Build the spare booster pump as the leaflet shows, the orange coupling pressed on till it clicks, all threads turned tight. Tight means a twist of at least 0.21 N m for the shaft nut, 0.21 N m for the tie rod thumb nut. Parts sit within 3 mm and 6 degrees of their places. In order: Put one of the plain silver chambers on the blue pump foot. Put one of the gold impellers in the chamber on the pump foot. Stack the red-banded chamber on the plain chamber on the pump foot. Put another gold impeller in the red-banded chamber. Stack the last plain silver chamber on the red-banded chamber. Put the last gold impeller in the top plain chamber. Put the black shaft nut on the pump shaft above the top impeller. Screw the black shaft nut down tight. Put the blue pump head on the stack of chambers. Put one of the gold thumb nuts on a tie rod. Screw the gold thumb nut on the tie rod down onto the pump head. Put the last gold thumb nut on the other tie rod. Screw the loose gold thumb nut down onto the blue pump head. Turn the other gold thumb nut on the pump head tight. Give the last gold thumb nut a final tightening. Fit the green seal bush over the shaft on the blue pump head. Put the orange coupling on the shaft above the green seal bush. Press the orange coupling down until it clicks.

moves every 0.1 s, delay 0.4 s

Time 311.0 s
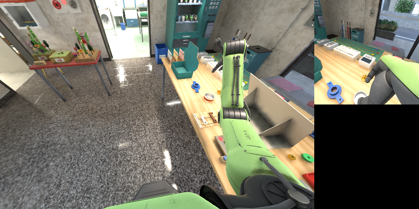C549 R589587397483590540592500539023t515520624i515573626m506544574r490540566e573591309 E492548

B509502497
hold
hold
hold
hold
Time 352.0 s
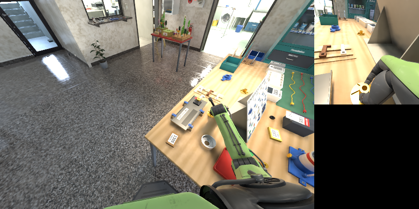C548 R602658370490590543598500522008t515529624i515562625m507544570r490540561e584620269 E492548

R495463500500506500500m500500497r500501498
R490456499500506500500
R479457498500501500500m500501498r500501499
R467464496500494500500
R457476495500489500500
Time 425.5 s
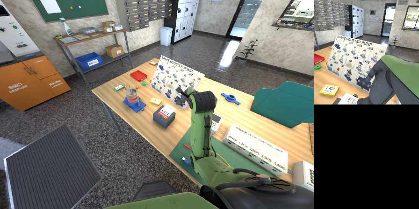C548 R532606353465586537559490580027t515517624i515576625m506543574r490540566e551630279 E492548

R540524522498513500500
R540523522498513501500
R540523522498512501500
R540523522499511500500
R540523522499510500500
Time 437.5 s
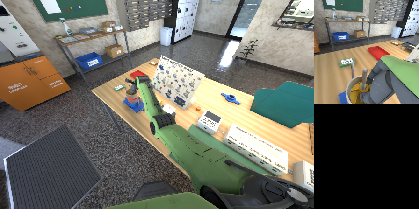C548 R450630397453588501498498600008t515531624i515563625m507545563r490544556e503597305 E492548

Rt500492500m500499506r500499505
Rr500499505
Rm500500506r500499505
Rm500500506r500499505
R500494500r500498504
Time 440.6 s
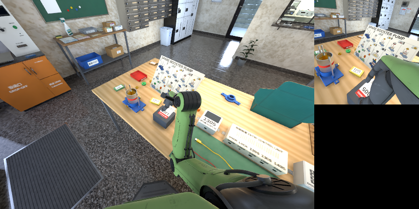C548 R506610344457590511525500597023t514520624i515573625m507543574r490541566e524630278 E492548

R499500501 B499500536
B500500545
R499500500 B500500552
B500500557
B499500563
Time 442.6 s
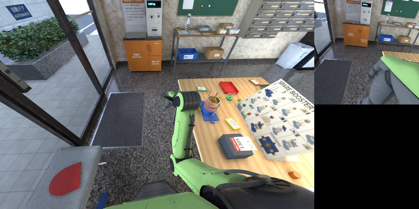C548 R506610344457590511524500597023t514520624i515573625m507543574r490541566e523630278 E492548

B499501529
R501500500 B499501520
B499501511
B498501501
B492501491
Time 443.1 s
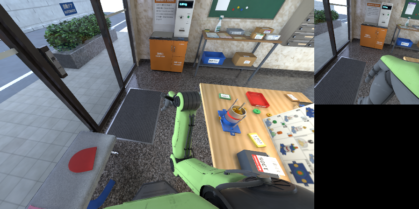C548 R506610344457590511524500597023t514520624i515573625m507543574r490541566e524630278 E492548

R500499499 B482501481
R501498497 B472501476
B464501472
R501499497 B456502463
B449502454
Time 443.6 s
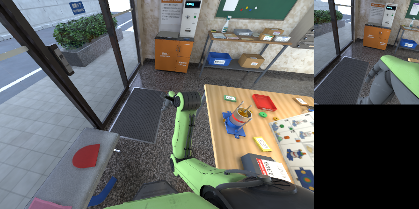C549 R506610344458590510525500597023t514520624i515573625m507543574r490541566e526630275 E492548

R501499499 B444502449
B439502443
R500499499500500500500 B436503436
B434503432
B433503432
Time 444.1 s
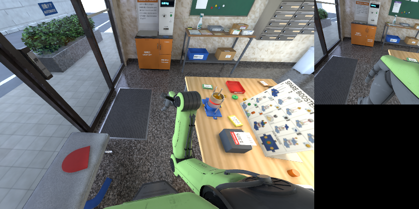C549 R506610344458590511525500597023t514520624i515573625m507543574r490541566e526630273 E492548

B434503432
B437503433
B441503437
B445502442
B451502448
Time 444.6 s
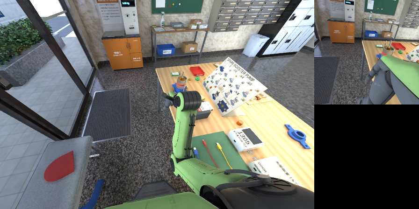C548 R506610344458590511525500597023t514520624i515573625m507543574r490541566e526630274 E492548

B458501455
B467501463
R499501502 B476501473
B485500483
R498501502 B495500493
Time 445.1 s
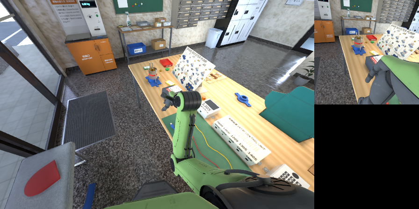C548 R506610344457590511525500597023t514520624i515573625m507543574r490541566e525630276 E492548

B506500492
B519500484
B531499471
R501502503 B542498460
B551497455
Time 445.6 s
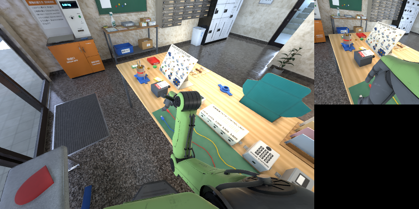C548 R506610344457590511525500597023t514520624i515573625m507543574r490541566e524630279 E492548

B558497453
B561497451
R500500501 B562497451
B560497452
B556497456
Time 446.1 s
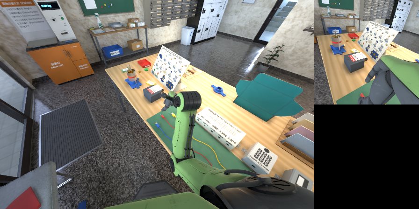C548 R506610344458590511525500597023t514520624i515573625m507543574r490541566e525630281 E492548

B549498462
B539498471
B527499480
B514499490
hold
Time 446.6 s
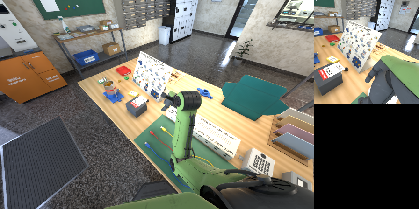C549 R506610344458590511525500597023t514520624i515573625m507543574r490541566e525630280 E492548

R499499498
hold
hold
hold
R495503510500498499500t501499500i500501500 B500500500
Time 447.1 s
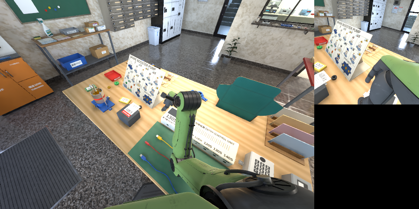C548 R506610344457590511525500597023t514520624i515573625m507543574r490541566e524630278 E492548

R490505520500496499500
R485508530499495498500
R481512539499494498500
R479513543500493497500
R478512544500494497500
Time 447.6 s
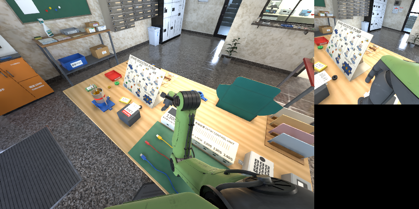C548 R504611347458590510523500597024t515520624i515574625m507543574r490541566e523629280 E492548

R478512544500494498500
R477513543501494497500
R475515541501493497500
R471518537501491496500
R466521530501489495500
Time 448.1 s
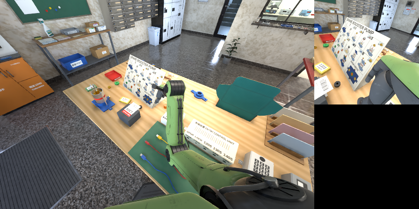C548 R494617368462592503511501599024t515519624i515574625m507544574r490541566e518621290 E492548

R463524523501487495500
R465526515501488495500
R471527509502490496500
R480528504502493498500
R489528500501496499500
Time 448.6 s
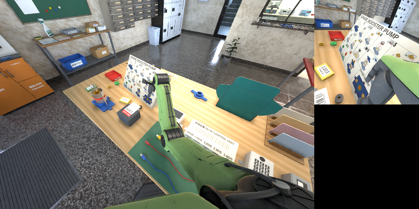C548 R478627387469595497494501600024t515519624i515574625m507544574r490541566e511610300 E492548

R494526497
R497521496
R498512498
hold
hold
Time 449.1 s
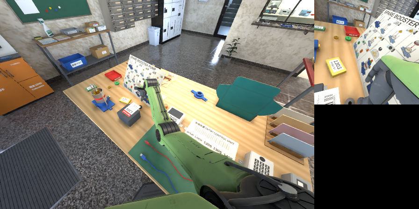C548 R466642390475597494479500598024t515519624i515574625m507544574r490541566e508607301 E492548

hold
hold
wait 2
R499500500
hold
hold
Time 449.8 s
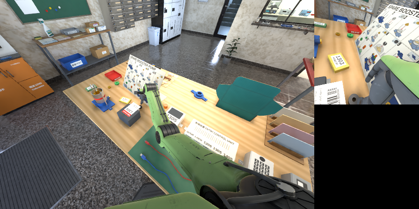C548 R465647390474596494479500598024t515519624i515574625m507544574r490541566e508608300 E492548

hold
R499509499498501501500
R498517498497503502500
R497521497497504502500
R497522497497504502500
R497519497497503502500
R498515498
R497512498
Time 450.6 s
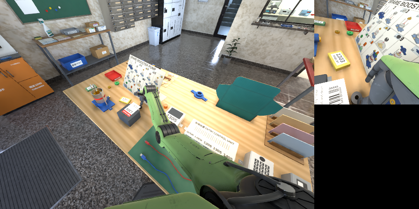C548 R464653389472596492483503599024t515519624i515574625m507544574r490541566e508608300 E492548

R498511497
R499507498
hold
hold
hold
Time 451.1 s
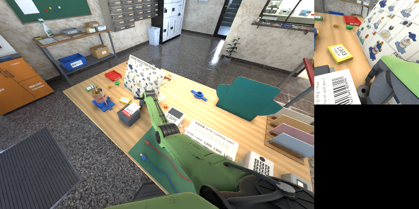C548 R463661387470595490486506599024t515519624i515574625m507544574r490541566e508608300 E492548

hold
Rt500505500i500495500
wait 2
Rt500504500i500495500
Ri500495500
Rt500503500i500495500
Rt499500500i500499500
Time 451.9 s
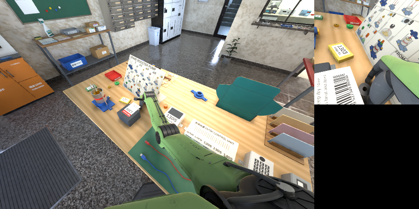C548 R463661387470595491486505599018t515524624i515570625m507544574r490541566e508608300 E492548

Rt500508498i501492497m500500499r500500499
Rt501516496i502484495m500500497r500500497
Rt502521494i503479493
Rt501514496i501487496m500500497r500500497
Rt501508498i501493498m500500497r500500497
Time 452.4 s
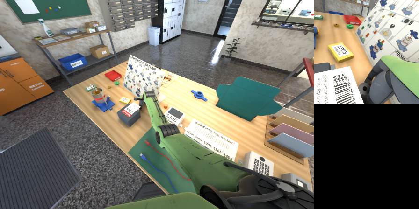C548 R463662387470595491486505599014t515526624i515567625m507544574r490541565e508608300 E492548

Rm500500497
Rm500500497r500500497
Rm500500497
R500495501m500500497r500501497
R502487503
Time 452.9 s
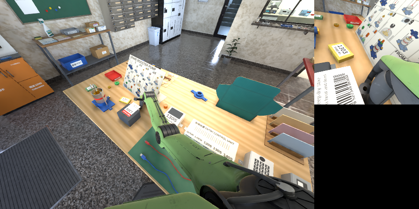C548 R463662387470595490486505599013t515526624i515566625m507544569r490541561e508608300 E492548

R504480505500501500500m500500497r500501498
R506477505
R506475505500501500500m500501498r500501499
R505474505500501500500t501509498i501491498
R505470505500501500500t501512497i501489497m500501499
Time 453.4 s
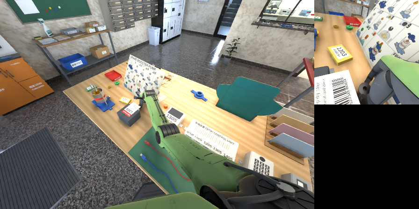C548 R464657388470595491486505599013t515526624i516566625m507544565r490542557e508608300 E492548

R506464506500501500500t501514497i501487497
R507461507500502500500t501516496i502485496
R507461506t501518495i503482495
R505465505500501500500t501519494i503480493
R504473504500501500500
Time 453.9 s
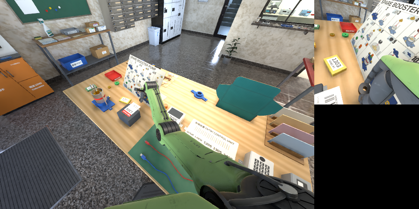C548 R467639392470595492489505599013t516527624i515566625m507545563r490543556e509605303 E492548

R503483503
R501492501
hold
hold
hold
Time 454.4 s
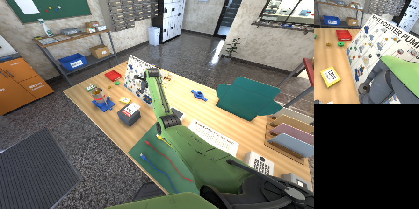C548 R470624394470595492491505599013t515527624i515566625m507545563r490543556e509600307 E492548

hold
hold
R499501500
hold
R500500500
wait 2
B498500501
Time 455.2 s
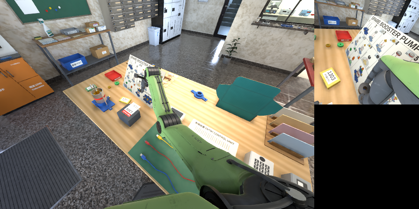C548 R469624394470595492491505599013t515527624i515566625m507545563r490543556e509599307 E492548

B491500506
B481500512
B471500519
B462499525
R499498498t500513496i502487496 B454499530
Rt500507498i502492498 B447498533
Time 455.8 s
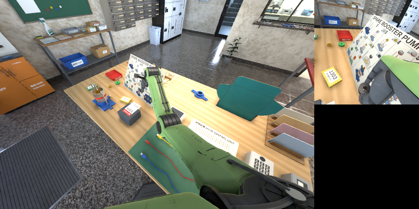C549 R470625394470595492491506599013t515527624i515566625m507545563r490543556e509599306 E492548

B442498537
B438498540
Rt501509498i501492498 B434497541
B433497544
R500499499 B433497543
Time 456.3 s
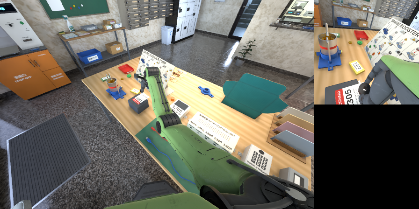C549 R469625394470595492491505599014t515526624i516566625m507545563r490543556e509599307 E492548

B434497541
B437498539
B442498536
B447498533
B454498530
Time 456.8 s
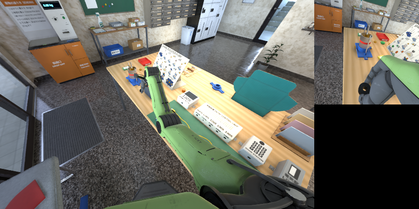C548 R469624394470595492491505599014t515526624i516566625m507545563r490543556e509599307 E492548

B462499523
B471499517
R502501502 B480499512
B490500506
B500500502
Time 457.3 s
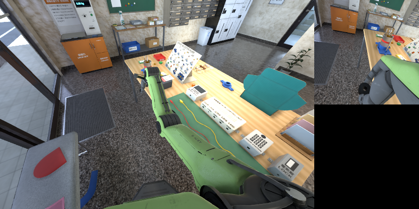C548 R469624394470595492491505599014t515526624i516566625m507545563r490543556e509599308 E492548

B509500504
B517500508
B525500513
B532500517
B539501520
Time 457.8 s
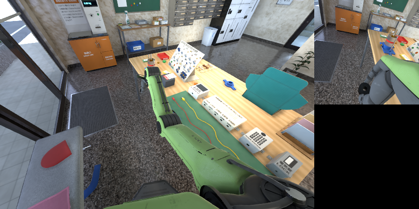C548 R470624394470595493491505599014t515526624i516566625m507545563r490543556e509599308 E492548

B545501521
R499501501 B551501521
R499501501 B557501523
B562501525
B565502526
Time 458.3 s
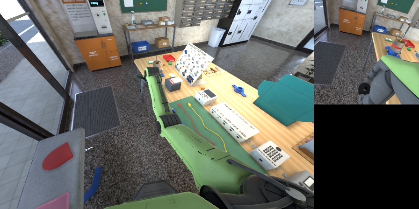C548 R469624394470595492491505599014t515526624i516566625m507545563r490543556e509599307 E492548

B567502528
B569502528
B570502527
Rt502509498i500493498 B570502528
B569502527
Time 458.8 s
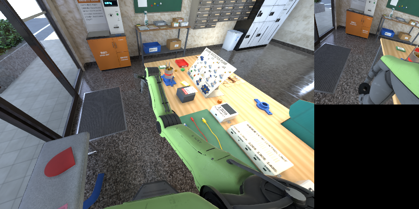C548 R469624394470595492491505599014t515526624i516566625m507545563r490543556e509599307 E492548

B567502526
B564502525
B561502524
B556501522
B551501519
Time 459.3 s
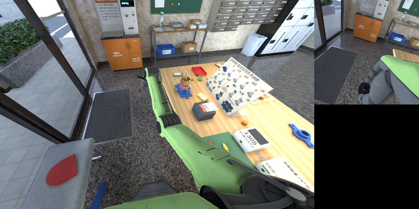C549 R469625394470595492491505599014t516527624i515566625m507545563r490543556e509599307 E492548

B545501517
R501498499 B538501515
B530501512
B523501508
B515500505
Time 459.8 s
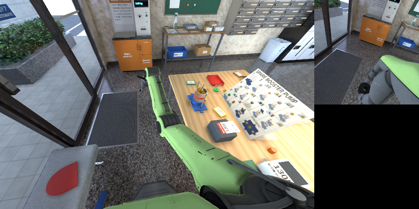C549 R469625394470595492491505599014t516527624i515566625m507545563r490543556e509599306 E492548

Rt500508498i502492498 B507500502
hold
hold
hold
hold
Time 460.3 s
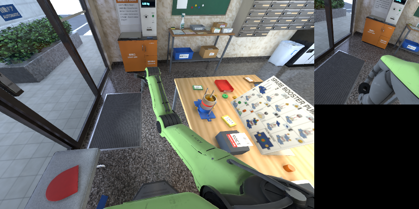C549 R470625394470595492491505599014t516527624i515566625m507545563r490543556e509599306 E492548

R512499499500503500500
R525496497500506500500
R538494495500509500500
R547492494500511500500
R551492494500513500500
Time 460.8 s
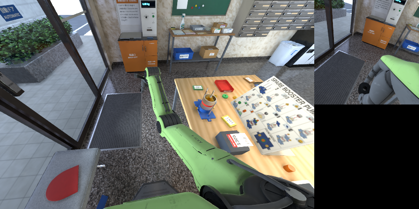C549 R472624394470595493492505600014t516527624i516566625m507545563r490543556e510600306 E492548

R552492494500514500500t500510498i501490498
R553493493499515500500t500513497i501488497
R553492493499516500500t501515496i502485496
R553492494500516500500t501516495i502483495
R553492494500517499500t502518494i503481494
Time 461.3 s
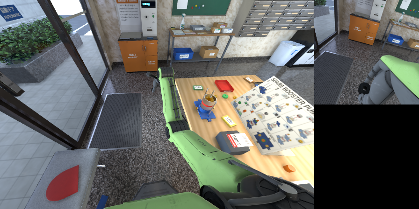C548 R496620391468595500514505599014t516527624i516566625m507545563r490543556e522609304 E492548

R553493494499517500500t502519494i503480494
R553492494500518500500
R552493493500518500500t501515496i502483495
R551493493500518500500t501509498i501490497
R551492493500518500500t501507499i500492498
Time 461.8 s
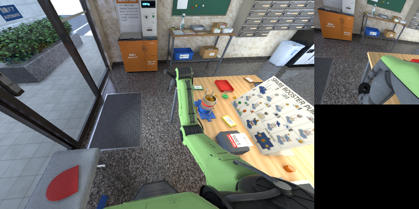C548 R528616388470595510548505588013t515528624i516566625m507545563r490543556e539613303 E492548

R550492494499518500500
R549493494499518500500t501508498
R549493493500518500500
R549492493500518499500
R549492493500518500500
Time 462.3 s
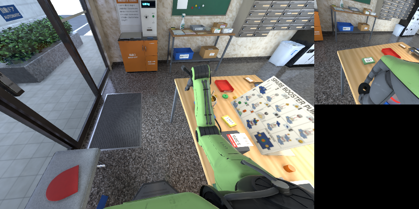C548 R553612385475595519573505569014t515526624i515566625m507545563r490543556e556611301 E492548

R548493494500518500500
R545494494500516500500
R534499495500512500500
R522503496500508500500
R510503497
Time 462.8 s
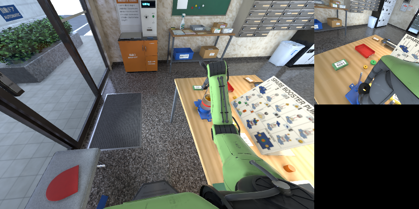C548 R580608383483595527592506540014t516527624i515566625m507545563r490543556e571606300 E492548

hold
R500500499500500499500
hold
hold
hold
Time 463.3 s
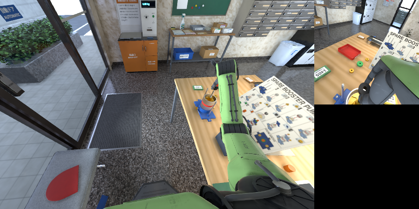C548 R590609381487595528596505527014t516527624i515566625m507545563r490543556e576603299 E492548

R501504500
R502509500500501500500
R501511500
R500512500
R499517500
R500522500t499509498
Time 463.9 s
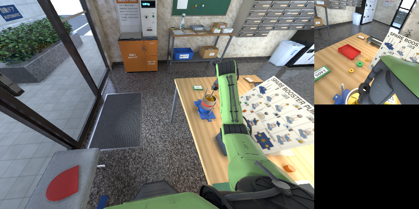C548 R591610381487595528596505527014t516527624i515566625m507545563r490543556e577604298 E492548

R500522500
R500519500
R500515500
R500510500
R500505500
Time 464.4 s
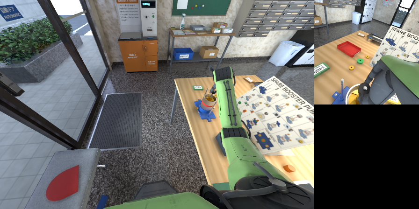C548 R591619381487595529596505526014t515526624i515566625m507545563r490543556e577608295 E492548

R500502500
R500501500499500500500t501512497i502491497
Rt501514497i502489497
Rt501516495i502487496
Rt501513497i501490497
